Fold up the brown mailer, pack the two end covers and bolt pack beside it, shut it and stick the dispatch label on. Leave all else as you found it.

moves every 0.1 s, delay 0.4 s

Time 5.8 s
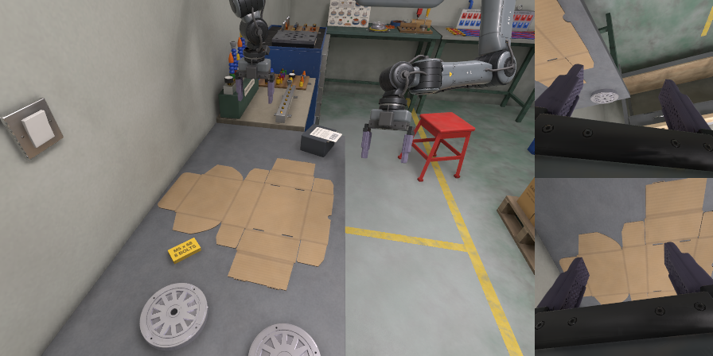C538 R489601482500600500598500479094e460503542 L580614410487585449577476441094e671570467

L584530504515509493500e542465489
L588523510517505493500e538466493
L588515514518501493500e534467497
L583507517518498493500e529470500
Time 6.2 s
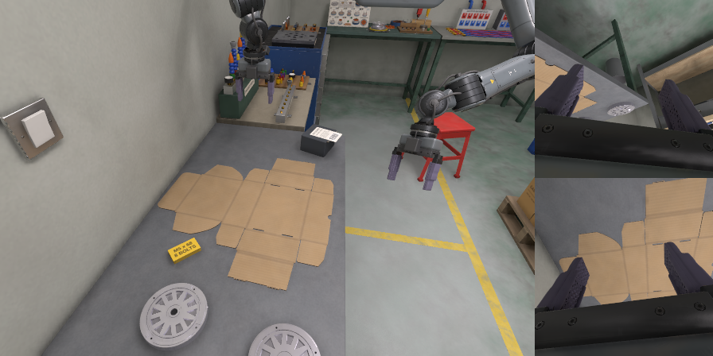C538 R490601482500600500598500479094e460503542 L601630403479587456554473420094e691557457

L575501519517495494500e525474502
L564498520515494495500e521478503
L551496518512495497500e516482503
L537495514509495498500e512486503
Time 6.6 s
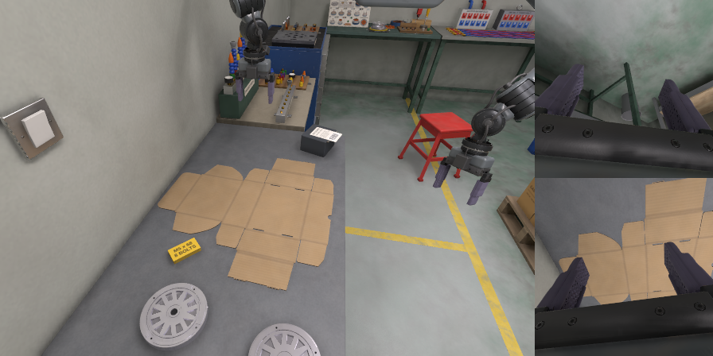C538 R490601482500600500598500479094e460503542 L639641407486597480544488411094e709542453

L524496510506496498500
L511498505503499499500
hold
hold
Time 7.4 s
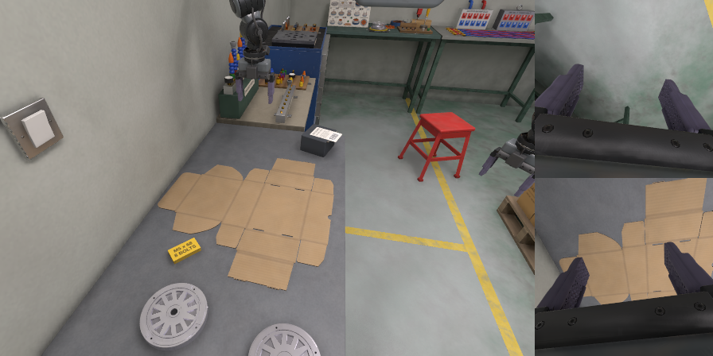C538 R490601482500600500598500479094e460503542 L675639417495600507553509416094e722529456

R504505496499494501500
R507508493499491501500
R511511491499487501500
R516515489498483501500
R521518487497479502500
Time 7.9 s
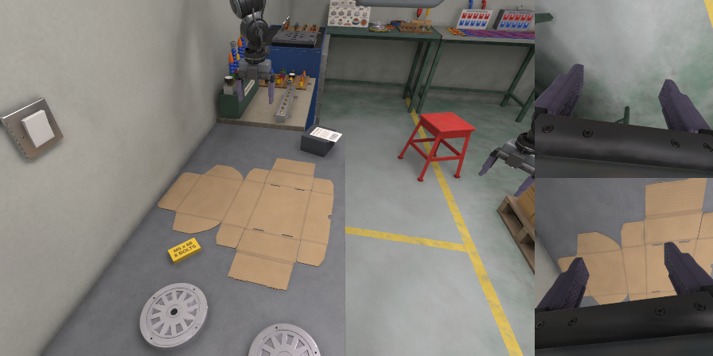C538 R490601482500600500598500482094e460503542 L675639417495600507553508416094e721529456

R527521486497476502500e504522479
R533524486497473502500e506528479
R539526487496471501500e510530478
R545527487495470501500e512532478
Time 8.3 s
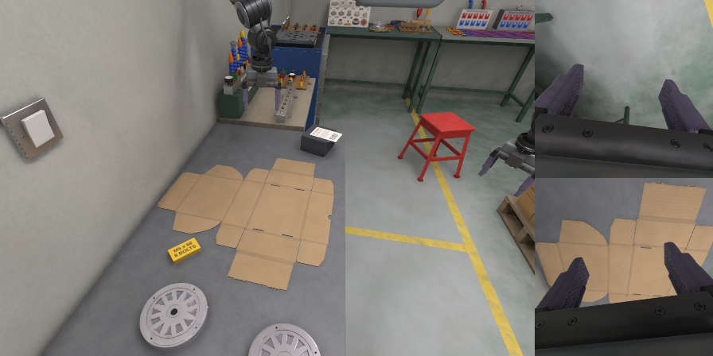C538 R497608477498600497600503509094e461508534 L675639417495600507553508416094e721529456

R551528490495468501500e517538479
R558527493495468501500e520542482
R564525497494468501500e525544485
R569523501493468502500e529547490
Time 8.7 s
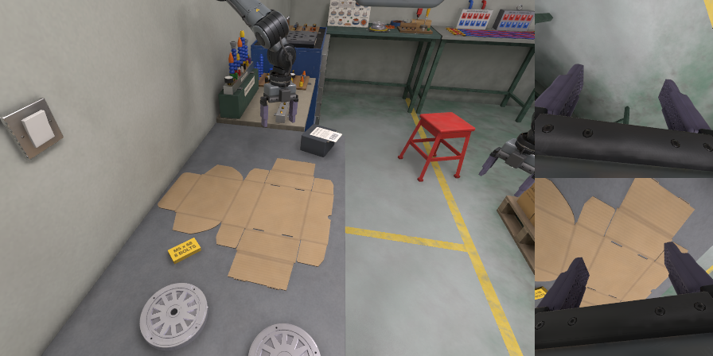C538 R511618471498600491589506545094e463518526 L675639417495600507553508416094e721529456

R572520505493469502500e533548495
R573516509494471501500e537547500
R573511512494472502500e541545505
R572505515494474502500e544542509
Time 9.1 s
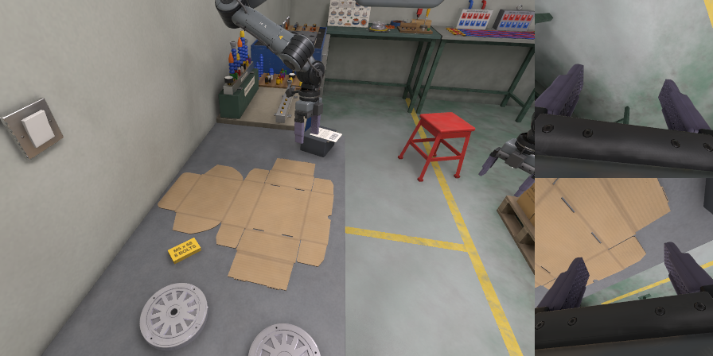C538 R538630468503598483556513582094e472537517 L675639417495600507553508416094e721529456

R567501516495477503500e545538513
R560498515496480504500e547534517
R555495516498481505500e547529519
R550492517499483505500e546523519
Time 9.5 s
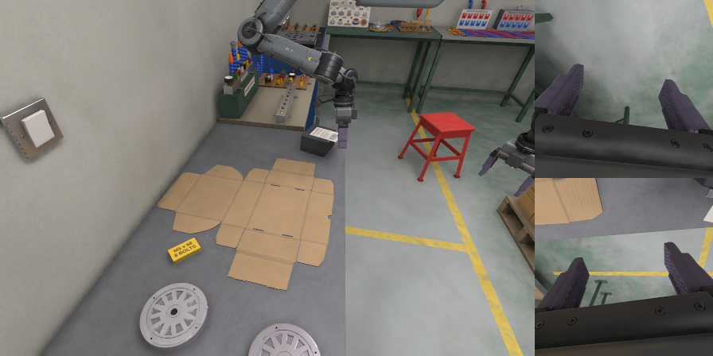C538 R571636472509597476515522596094e489558516 L675639417495600507553508416094e721529456

R544490517501485505500e544518519
R538490518502486505500e542514520
R535489518503487505500e540511519
R530488517504488504500e537508519
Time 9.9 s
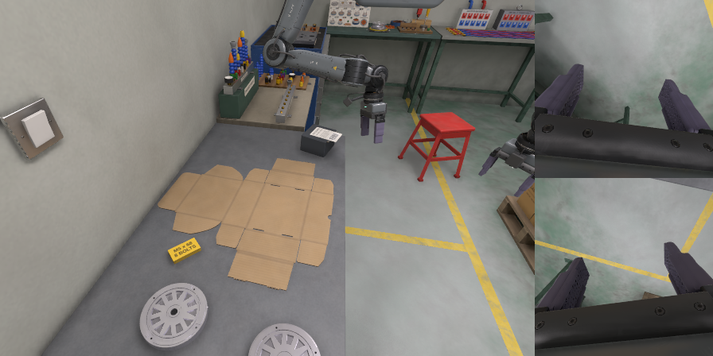C538 R598635479510596476484526595094e510574524 L675639417495600507553508416094e721529456

R525488515505489503500e533504517
R521489513505491503500e529502514
R517491512504492503500
R513492510504494502500
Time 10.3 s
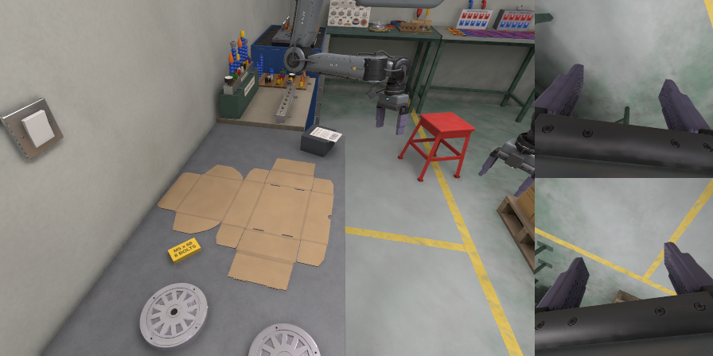C538 R615630487507598482463520591094e530581533 L675639417495600507553508416094e721529456

R509494508503496501500
R506496505502497501500
R502498502
hold
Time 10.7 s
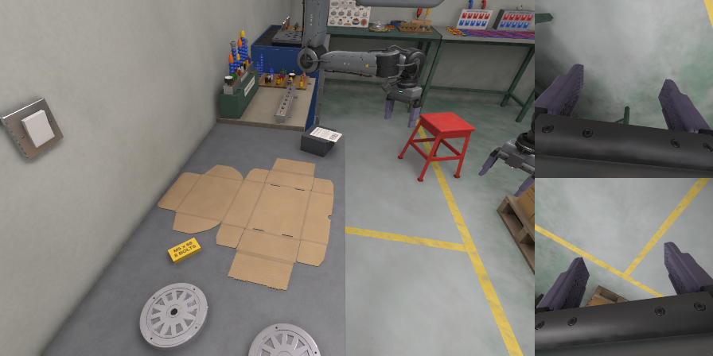C538 R624626492505599490450511586094e543582539 L675639417495600507553508416094e721529456

hold
R500500500
B502500495
B507499486
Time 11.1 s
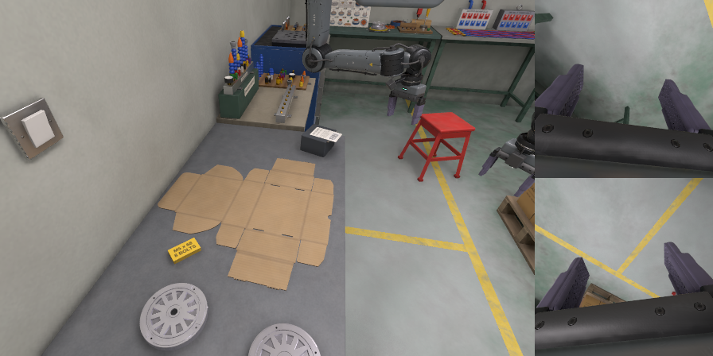C538 R626624494504600493447508584094e549582542 L675639417495600507553508416094e721529456

B512497474
B516496463
B520495454
B524494446
B528493439
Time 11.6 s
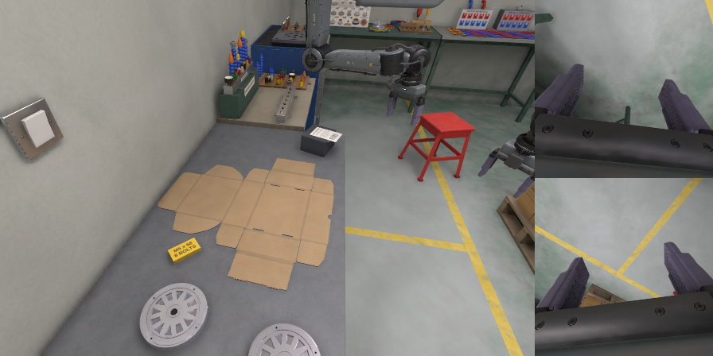C538 R625624493504600493448508585094e548582542 L673639415495600507552509415094e720529453

B531492433
B532491428
B533490425
B534490424
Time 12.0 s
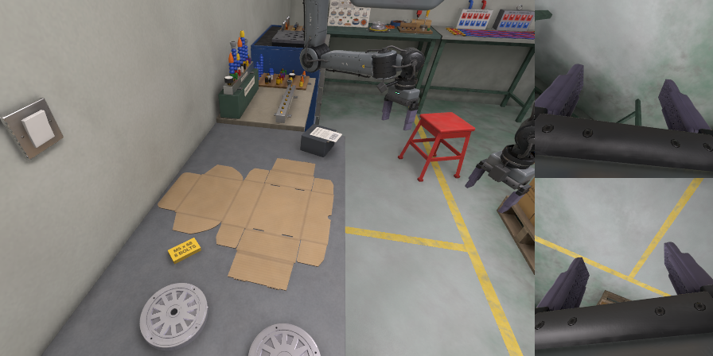C538 R615624483503600492461509592094e546582542 L651639399496600508539508408094e703529430

B534490423
B532491425
B531492429
B529492435
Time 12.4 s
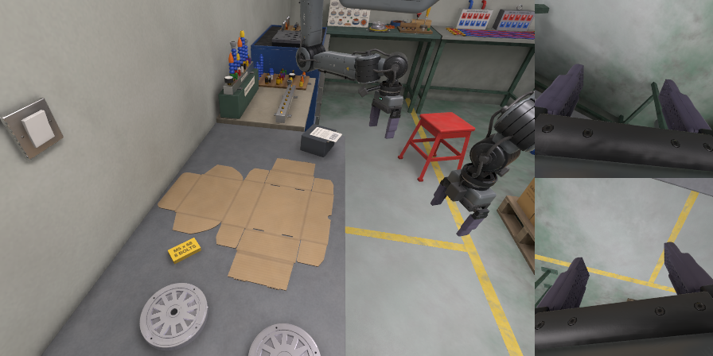C538 R596624470501600492482509598094e542582543 L613639380498600508518509402094e670529399

B526493441
B523494448
B519495457
B515496467
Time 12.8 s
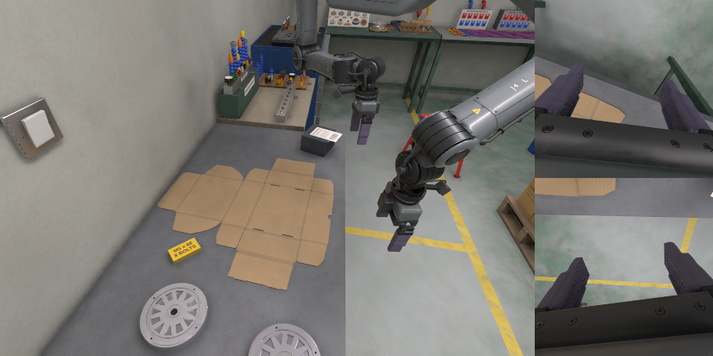C538 R571624460499600492507508599094e537582545 L564639369500600509492509401094e620529370

B510498477
B505499488
hold
hold
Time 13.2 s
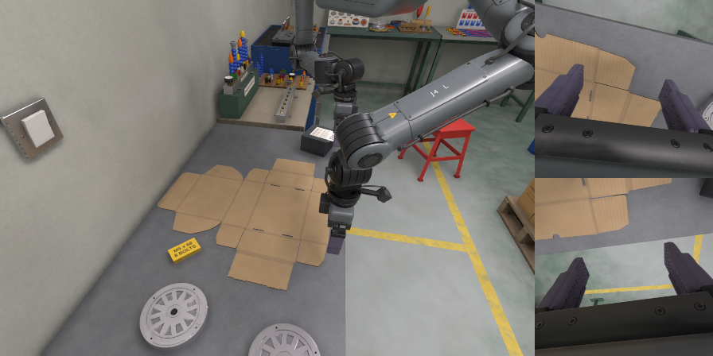C538 R556624458498600492521509597094e535582546 L537639368501600508479508403094e598529363

hold
hold
hold
hold
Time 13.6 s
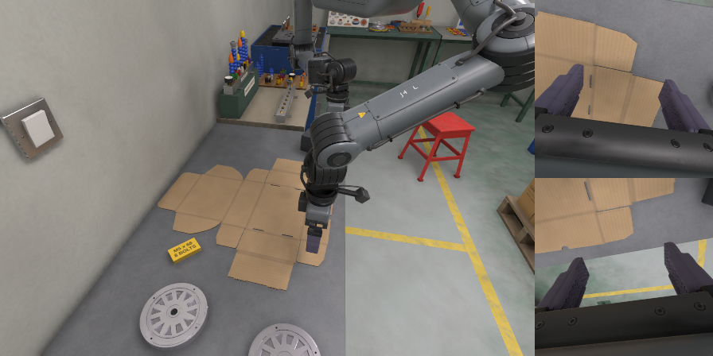C538 R552624457498600492526509596094e535582547 L529639369502600508474508404094e589529361

R499522500500500500460 L499512500500500500460
R499544499500500500460 L498524499500500500460
R497551499500500500460 L496529500500500500460
R498550499 L497528499
R499550499499500499462 L498528499500500500500
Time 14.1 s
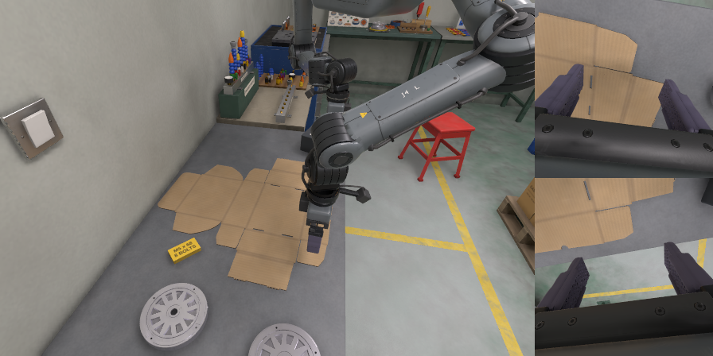C538 R552624458498600492525509596094e535582547 L529639369502600508474508404094e589529361

R498547499 L498526499500501499460
R498530500 L498515499500501500470
L499504500
hold
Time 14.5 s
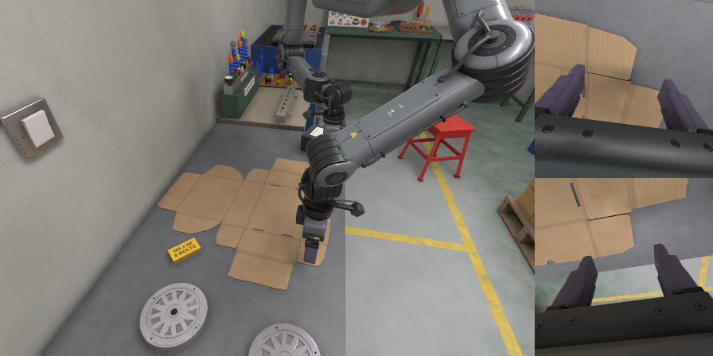C538 R552645457497600492525508596064e521581543 L528651369502600508474509404084e584535364

hold
R499510499 L500509501
R500519498 L501519501
R500521497500501500500 L502523502
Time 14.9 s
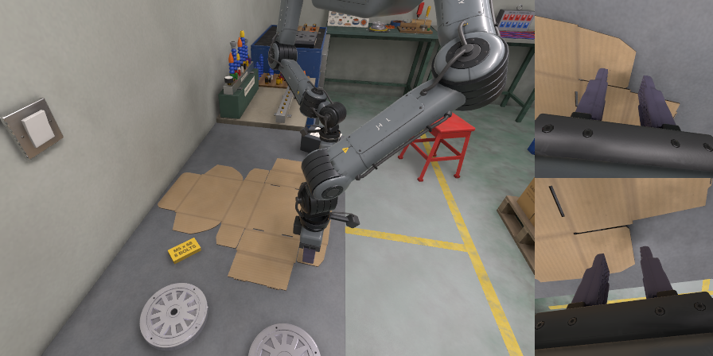C538 R551658457498600491526509596040e514580538 L527658368502600509474509404040e581539367

R501520498 L501520502
R500512499 L501512501
hold
R500502500 L500501500
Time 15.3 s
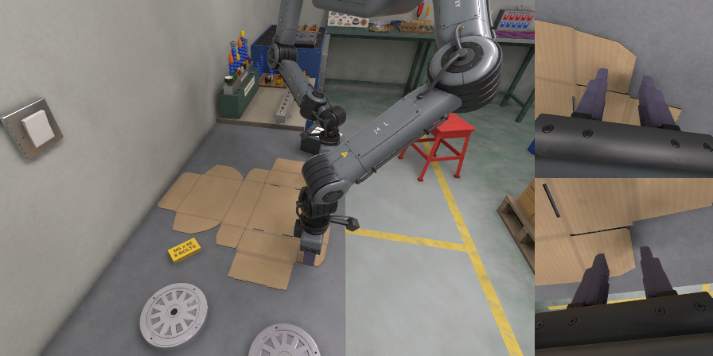C538 R551663456498600491526509596040e514580535 L528663369502600509474509404040e579543370

hold
R500501499 L500501501
R499501495 L501501505
R498501491 L503501510
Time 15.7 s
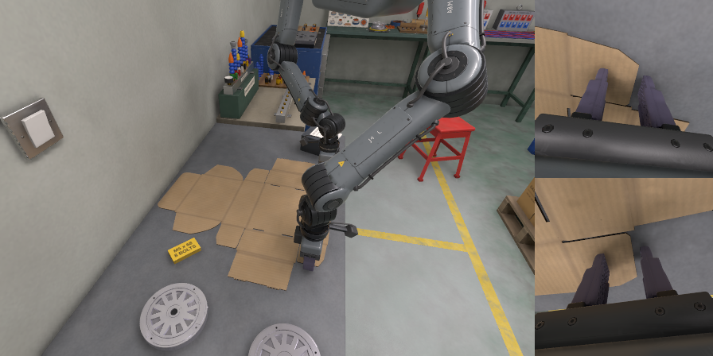C538 R551667456498600492526508596040e514580534 L528667369502600508474509404040e578545371

R498500494499499500500 L505500512501499499500
R499500504499497500500 L508500511501497499500
R498500513499496500500 L513500515501496500500
R497500519499494500500 L518500520501494500500e517497496
R497500523499493500500 L521500524501493500500e518497496
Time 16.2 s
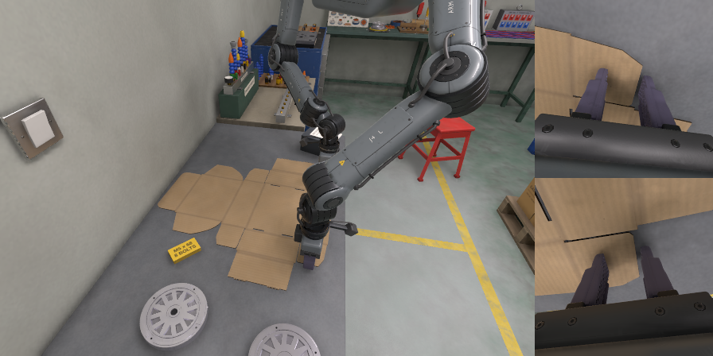C538 R551667454498600492526508596040e515580532 L528667371502600508474508404040e579545371

R497500524499492501500 L521500525501492500500
R497500522499492501500 L520501524502493500500
R497500519499493500500 L518500522502494500500
R497500515500495500500 L514500518501495499500
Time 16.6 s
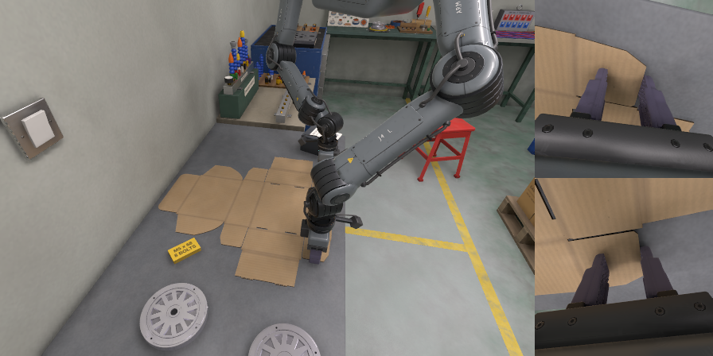C538 R551667459499600492520508598041e512580537 L534667375502600507481508402041e584544370

R498499510500497500500 L509500514501496499500
R499496503 L504496508
R500492499 L502492505
R500488496 L500489504
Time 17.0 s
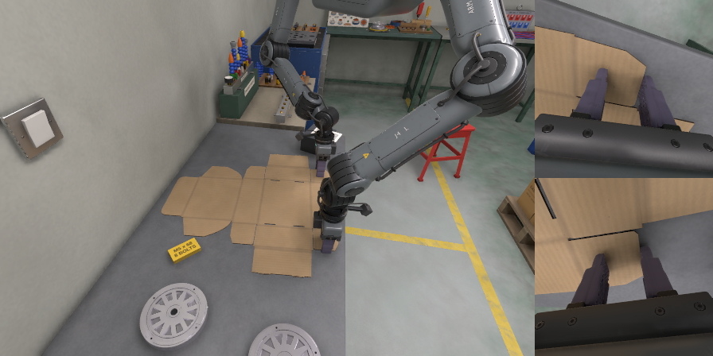C538 R550667469499600492508509599041e506579544 L542667384500600508491508401041e593543369

R500485495499500500500 L500486505
R499482492 L500482508
R500479488 L500479512
R499476482498500500500 L501478518502500500500
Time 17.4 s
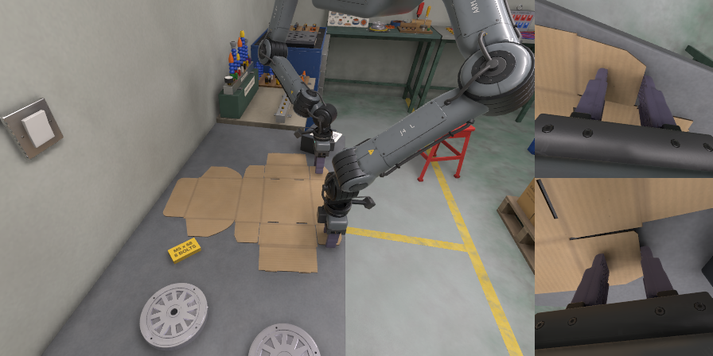C538 R549666472500600492505508600041e505579546 L545666387501600508495508400041e595543368

R499475476497500500495 L501477524504501500495
R499479470496501500500 L501481530505501500500
R499485466496501500486 L501486535504500500487
R499494465495500500500 L502494537505500500500e497503501
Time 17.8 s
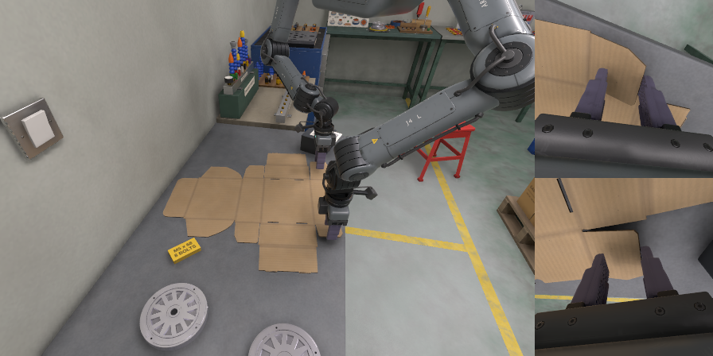C538 R549659470500600492505508600041e508579548 L545658389501600507495507400041e598539366

R499503467494500500485 L502503536507501500484
R499513472494500500500 L502513536507501500500
R499519477495500500500 L501521534506500500500
R500525482495500500500 L501527525505500499500
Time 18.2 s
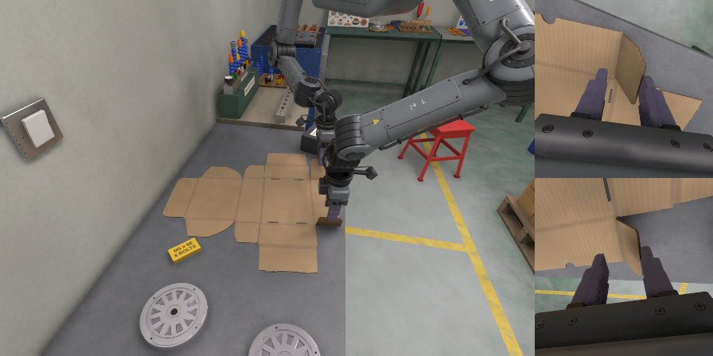C538 R548648459499599490505510599039e515581543 L545649400501600510495510401040e600537365

R499527484495500500500 L501529517505500499500
R498521486496500500500 L501522512504500500500
R499518492497500500500 L501519506503500500500
R500516497 L501516503
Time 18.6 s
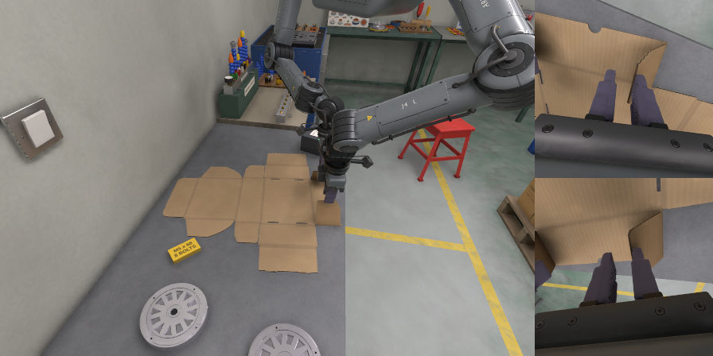C538 R548651445499598482505518598024e510579531 L546651415501598518495518402024e598541367

R500510501 L500510500500500500500
R501493506502500500500 L499493494498500501500
R502476513504500500500 L499476487496500501500
R502466520505500500500 L499465479494500500500
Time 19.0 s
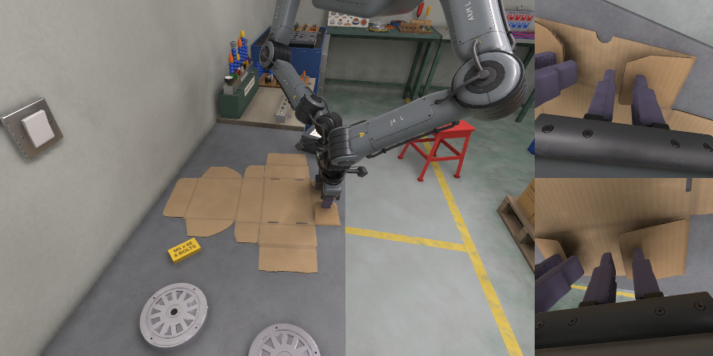C538 R547661439499597476505524597024e507576525 L546662420502597524495524403024e595548372

R501462526506500500516 L498462474493500500516
R497465532507500500500 L495465469494500500500e504475486
R492472536507501500500 L490472465494500500500
R478484536505501500500 L476484467496500500500
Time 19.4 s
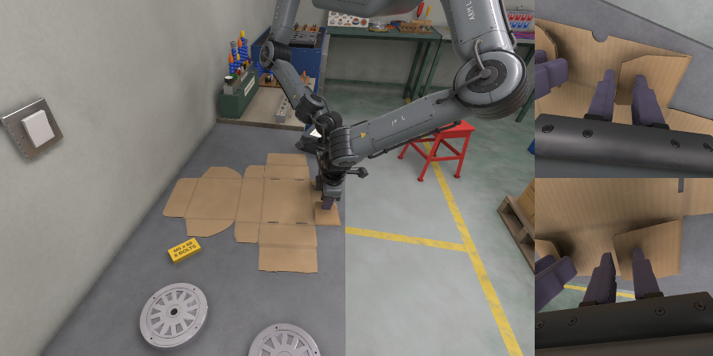C538 R548659442499598479505521598024e507577527 L546659418501598522495522402024e596546370

R465496534 L464495472498500500500
R458501531 L457500475
R459502528501500500500 L457502476
R460505525 L457505478499500499500
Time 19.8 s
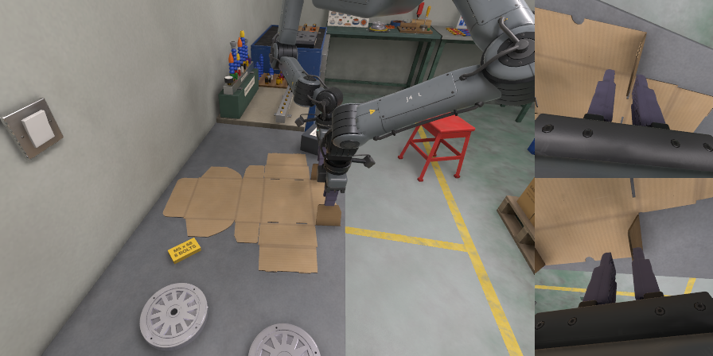C538 R547644455500599488505512599024e517581542 L543644404500599512495512401027e599535365

R458508522e498497519 L456508482
R454511517501500501500e490497512 L454512488e458508512
R456515512e480496506 L455515492e456508516
R456519506e473494503 L456518496499500501500e455510522
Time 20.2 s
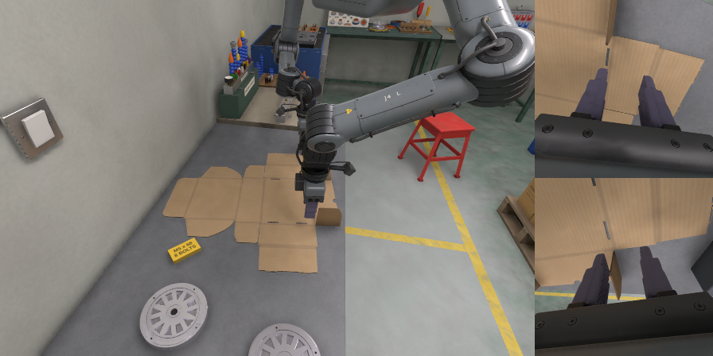C538 R530643469500599490506510599040e520581557 L526643392500599510495510401040e587537365

R455521503500500500500 L456520500
R456521503 L457522501
R459520502 L460521501
R475512501 L475512500
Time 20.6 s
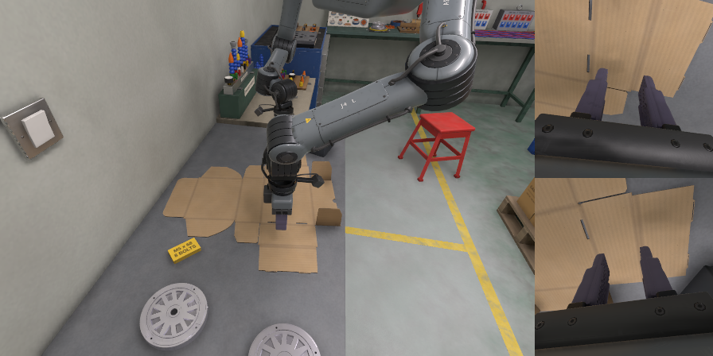C538 R511648477500600491505509599040e515579563 L506648387501600510495510401040e568541371

hold
hold
hold
R499516497 L499516501
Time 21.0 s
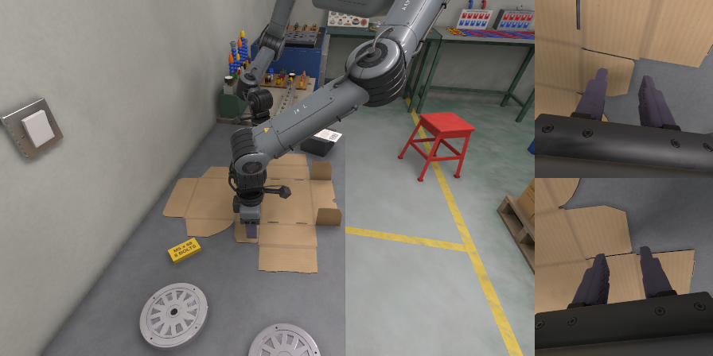C538 R492657479500600491505509599040e503576562 L487657388500600510494510401040e547546386

R500530495 L500531502
R500523497 L502525504
R500511497 L501511504
R500503493 L500503503
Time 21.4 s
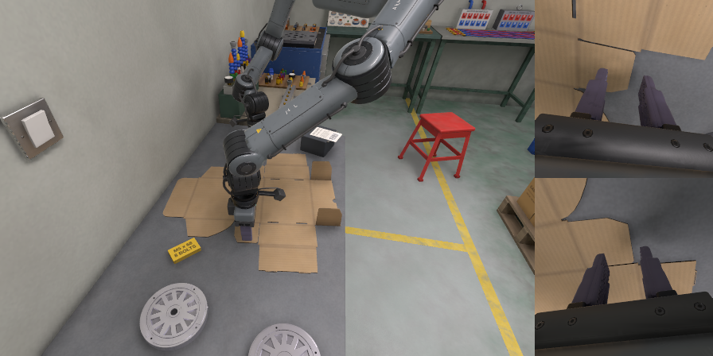C538 R490658479500600491505509599040e502576562 L485658387500600509495509401040e544546389

R501500491 L500500506
R500497494 L501497507
R500492497 L501492504
R500487496 L500488503
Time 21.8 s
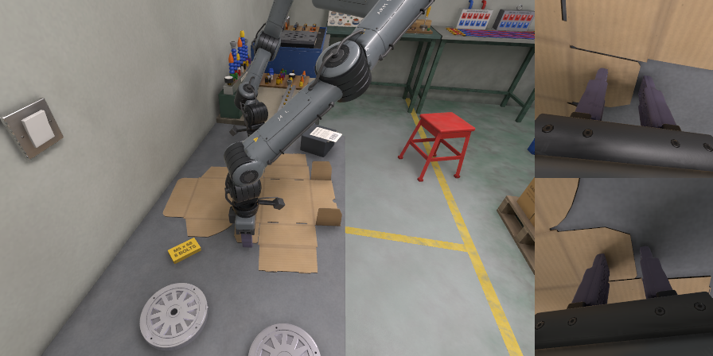C538 R490667477500600491505509599040e500576559 L485667389500600509495509401040e538550400

R500485495 L499486505e507492484
R499482492 L500483508
R500479489 L501479512
R500476483498500500500 L501477518502500500500
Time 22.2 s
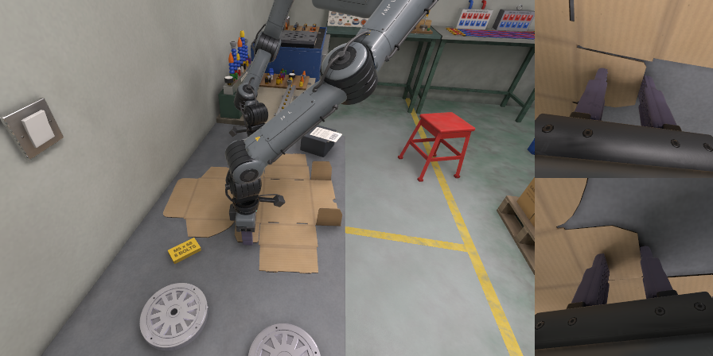C538 R490666475500600492505508600040e500576557 L485666390500600508495508400041e541549396

R500476476497500500495 L501477524503500499495
R499480470497500500500 L501481530504501500500
R499485466496500500487 L501486534504501500487
R499493465495500500500 L502494536505500500500
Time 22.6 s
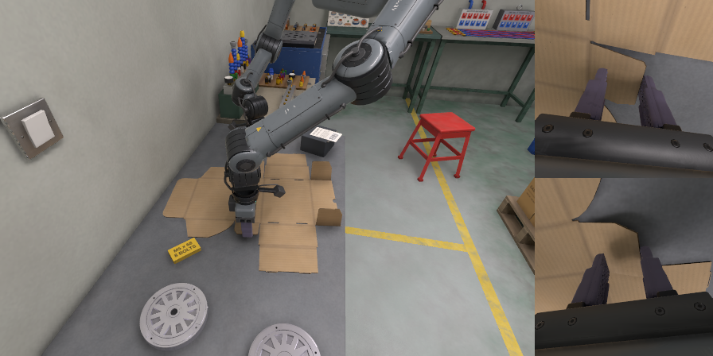C538 R489658473500600492505508600041e502577556 L485658392500600508495508400041e546546388

R499504468494500500492 L502504537507501500495
R499513473494500501500 L502513535507501500500
R499519477495500500500 L502520533506500500500
R500525482496500500500 L502528526505500500500
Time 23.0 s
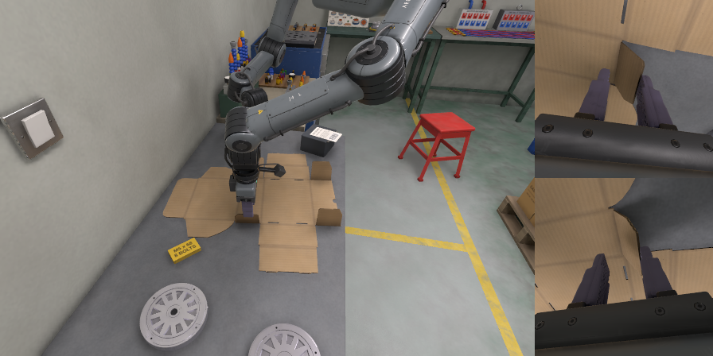C538 R489648462500599489505511599032e504578546 L486648402501600510495510401029e549544384

R500528485496500501500 L502530518505500499500
R499522487495500501500 L500522513504500500500
R499519493 L500519506502500500500
R499516498498500500500 L501516503
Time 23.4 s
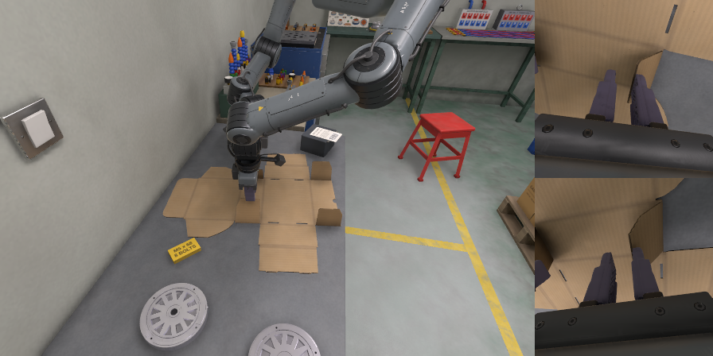C538 R488651447499598481505519598024e499576539 L486650417501598518494518402024e549548387

R500510500499500500500 L501510500
R501494506502500500500 L500494494499500500500
R502476512504500500500e506504511 L499476488497500500500
R502465519505500499500 L499465479494499500500e508482473
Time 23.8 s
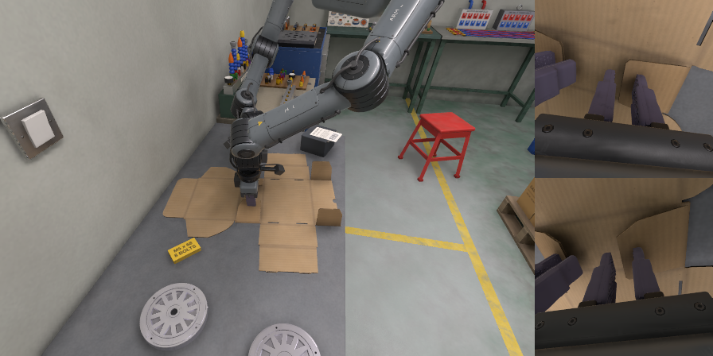C538 R488662442499597477505523597024e496575535 L487662423502597524495524403024e546553395

R502462526506500499516 L500462473493500500516
R503465532507500500500 L501465468494500500500
R507472535507500500540e539510506 L504472464495500500540
R517486537505500500540e550511513 L515485463496500500540
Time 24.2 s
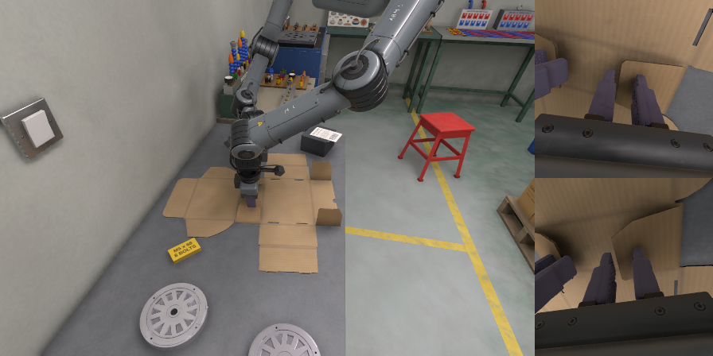C538 R488659445499598479505521598024e497576537 L487659421501598522494522403024e547552393

R526497537503500500540e548508526 L524496463497500500539
R531503538502500500528e534503534 L529503464
R531505536e515497540 L527505464
R529508534501500500500e497493544 L526508464
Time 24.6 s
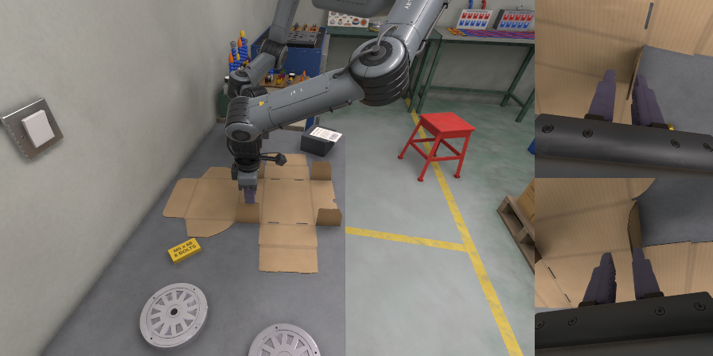C538 R490643458499599487505513599025e509579542 L487644407501599512495512401029e551543381

R529512533e482489545 L526512464
R527519532e470485542 L524519466499500500500
R524524531 L521524467
R521527530 L519527469
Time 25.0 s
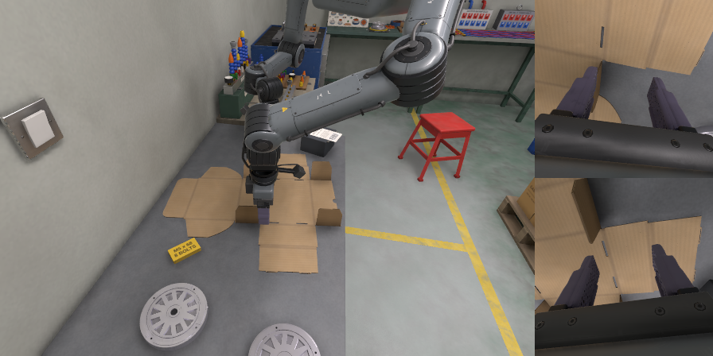C538 R503644474499600490505510599068e523581557 L499644390501600509495509401064e562540373

R519527528 L518527471
R512517517 L511517483
R504506505 L503505495
R499500499500500500500
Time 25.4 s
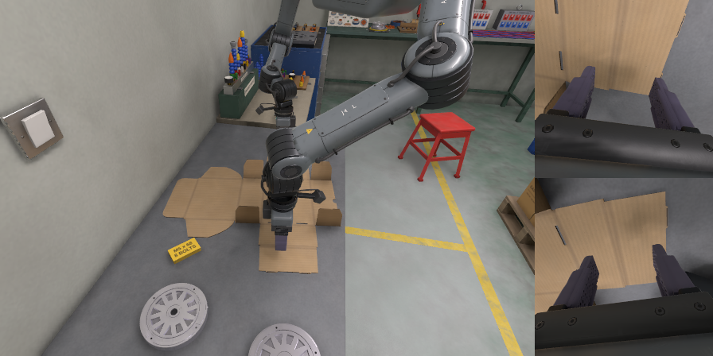C538 R516653490499600491505509599068e508573578 L510653372501600509495509401068e570541371

hold
hold
hold
hold
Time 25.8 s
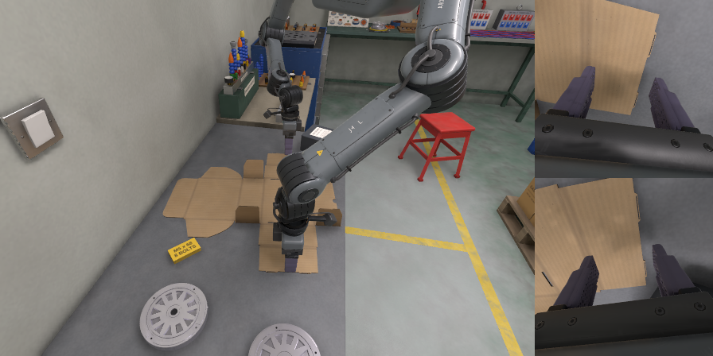C538 R521659496500600491505509599068e504570581 L514659366501600509495509401068e569543372

R499514498 L500514501
R498526497 L500526503
R498520497 L500521505
R500510497 L500509504
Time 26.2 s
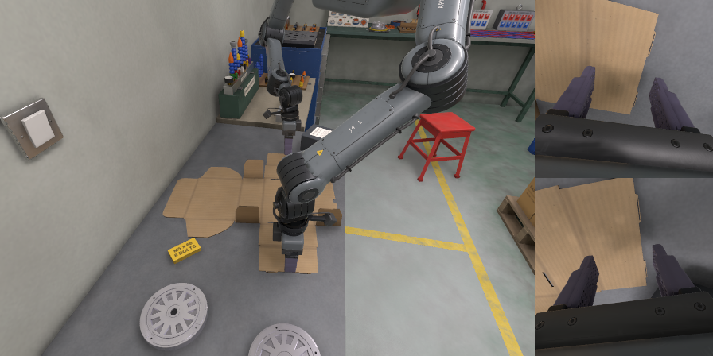C538 R521659496500600491505509599068e505571581 L514659366501600509495509401068e569543372

R500504494 L501503505
R500500492 L501500507
R500496492 L501496506
R500492497 L500492503
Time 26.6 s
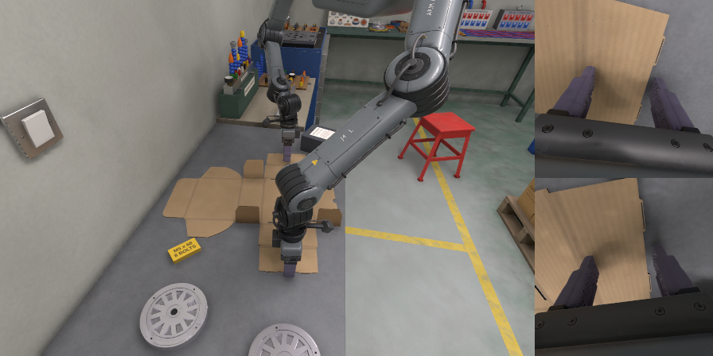C538 R520667495500600491505509599068e503572577 L514667368501600509495509401068e566547376

R500488496 L499488504
R500484495 L499485506501500500500
R500480491 L500481509
R499476486 L500478514
